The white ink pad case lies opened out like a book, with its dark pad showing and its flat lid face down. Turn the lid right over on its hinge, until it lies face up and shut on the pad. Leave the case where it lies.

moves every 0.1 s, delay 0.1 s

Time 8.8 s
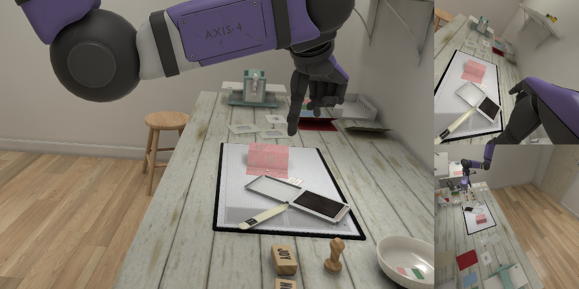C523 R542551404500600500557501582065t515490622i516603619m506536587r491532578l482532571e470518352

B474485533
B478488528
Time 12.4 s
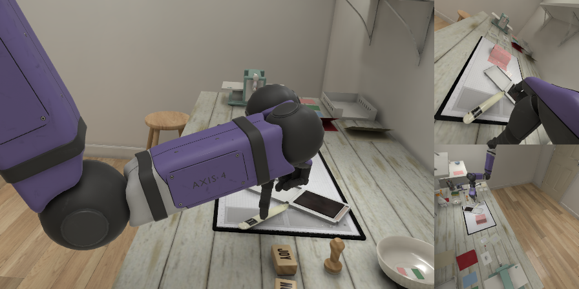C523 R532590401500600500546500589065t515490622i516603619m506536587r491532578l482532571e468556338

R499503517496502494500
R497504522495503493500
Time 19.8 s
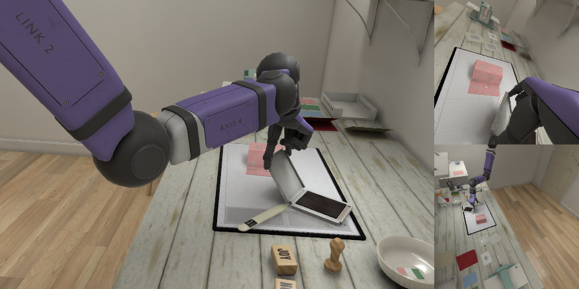C523 R541586437488599501563507578053t514497622i515597621m507532571r492529565l483531557e478547358

R514493491511500516500
R513494490511499516500
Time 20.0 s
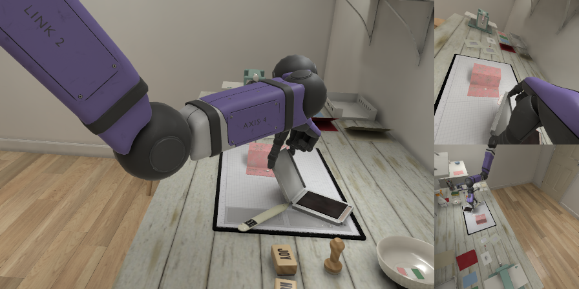C523 R543584436478597508562507578053t513497622i516597621m507532571r492529565l483531557e485543357

R513495491512499516500
R514496490512500516500
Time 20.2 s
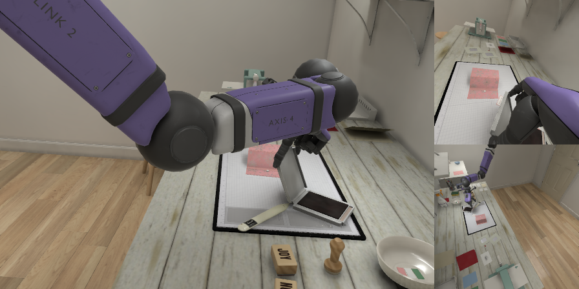C523 R545583434468593516561508579053t513497622i516597621m507532571r492529565l483531557e492539356

R515498490511500516500
R514499490511500515500
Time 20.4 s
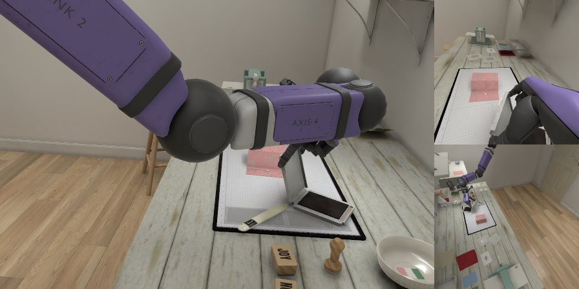C523 R548582432455586525560508580053t513497622i516597621m507532571r492529565l483531557e501532353

R510499493508500510500
R504500496504500505500t500507500i500494501r500500499
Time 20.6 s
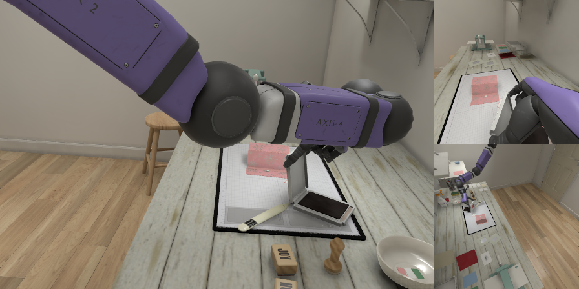C523 R550581431448580530559508580053t514497622i516596621m507532571r492529565l483531557e505528352

R500500500501500502500t500502500i500498500
R500499500500500500500t500499500i500501500r499500500l499500500
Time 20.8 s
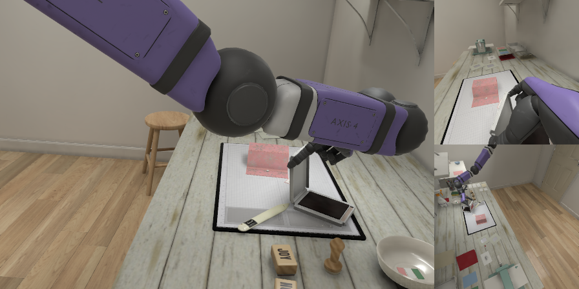C523 R551581430445577533559508580053t514497622i516597621m507532571r492529565l483531557e507526351

R500497501496499494500t500497500i500502499r499500500l499500500
R498496502492499489500t500496500i500503499r500500499l501500500
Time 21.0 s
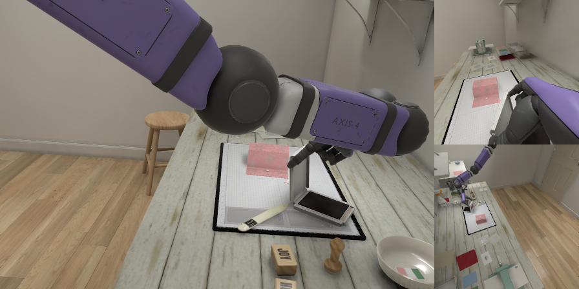C523 R551581430445576533559508580054t514496622i516598620m507532571r492529565l483531557e508525351

R497493503491500485500t500495500i500503499r501500500l501500500
R496490502493502484500t501496500i500504499m500501507r500500503l501500505
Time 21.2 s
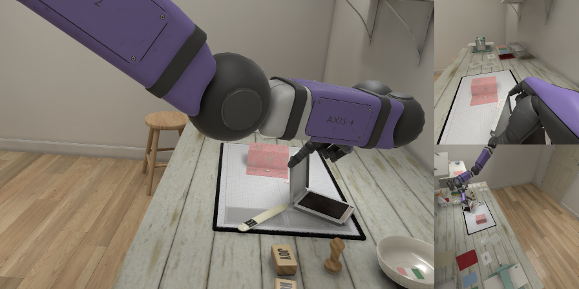C523 R551580430450582528559508581057t513494622i515599620m507532571r492529565l482531557e505528352

R496488502494502483500i500503499m500502510l500499507
R495489502494501483500m500502511r499501509l499501507
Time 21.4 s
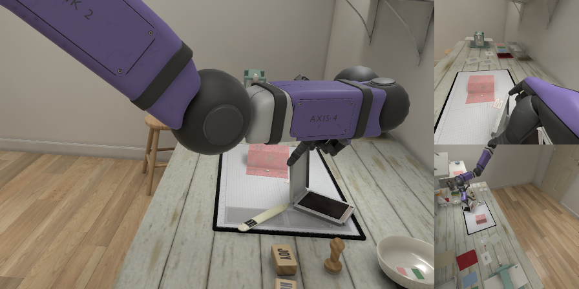C523 R551578430461589524560505580061t514491622i515601619m507532572r493529566l483531558e499534352

R496490502494501482500t501500500m500503508l500501505
R496491501494501482500m500502506r499502506l500501503
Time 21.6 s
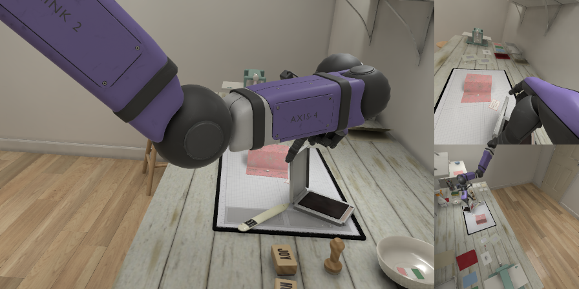C523 R551576430472594520562501579063t514490622i515603619m507534580r492529570l482530562e494538353

R495493502494500483500r500501504l500501506
R496495502494499483500r500501503l500501506
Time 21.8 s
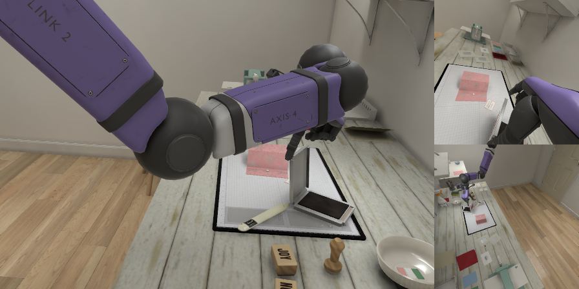C523 R550574430485598516562497578064t515490622i515603619m507535584r492530575l482531565e489542353

R496497502494499483500m500501501
R495499502493499484500
